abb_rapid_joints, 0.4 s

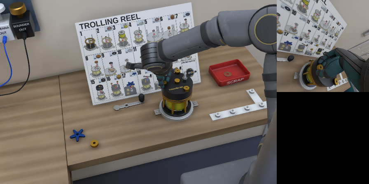R joints 13 32 51 108 -74 62 114, 492 136 963, 1 0 -100, 78 -62 0, 19, tips 10 22 105, 20 53 105, 5 55 105. Torso joints 577. Base. Camera -220 350 1658, 70 -13 -70, -23 -97 -6
MoveAbsJ [13.2,32.5,50.7,107.9,-73.9,62.2,114.0], vmax, fine, tool0;
g_MoveTo 19.0;
Set_thumb [10.1,22.2,104.7];
Set_index [20.1,53.1,104.7];
Set_middle [5.4,54.5,104.7];
Set_torso [577.5];
Set_base [0.0,0.0,0.0];

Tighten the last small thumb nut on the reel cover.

MoveAbsJ [43.4,32.0,66.3,119.2,-74.6,23.5,55.0], vmax, fine, tool0;
g_MoveTo 19.4;
Set_thumb [10.0,22.1,103.7];
Set_index [20.1,54.3,104.7];
Set_middle [5.4,55.3,104.7];
Set_base [-0.1,-0.1,0.0];
